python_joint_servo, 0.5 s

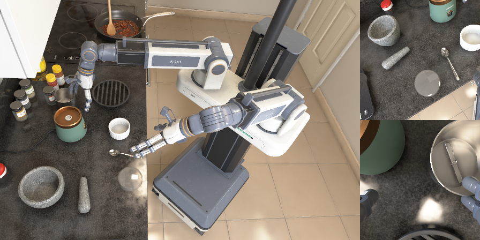R joints 40 92 87 10 -76 58, 512 -512 72, 31 -5 -95, -17 -99 0, 102, tips 0 -60 146, 12 58 147, -12 59 146. L joints -13 110 25 33 -76 22, 550 -75 272, 37 -62 -69, -93 -24 -29, 126, tips 0 75 145, 12 -74 147, -12 -74 147. Torso joints 687. Camera 935 250 1033, -54 -31 -78, -64 76 14
right.servo_j([0.706, 1.606, 0.087, 0.167, -1.332, 1.016])
right.gripper.move(0.102)
right.move_thumb(0.000, -0.060, 0.146)
right.move_index(0.012, 0.058, 0.147)
right.move_middle(-0.012, 0.059, 0.146)
left.servo_j([-0.222, 1.924, 0.025, 0.571, -1.334, 0.388])
left.gripper.move(0.126)
left.move_thumb(0.000, 0.075, 0.145)
left.move_index(0.012, -0.074, 0.147)
left.move_middle(-0.012, -0.074, 0.147)
torso.move(0.687)

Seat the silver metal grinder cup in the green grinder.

right.servo_j([0.688, 1.605, 0.094, 0.164, -1.333, 1.015])
right.move_index(0.012, 0.059, 0.147)
right.move_middle(-0.012, 0.059, 0.147)
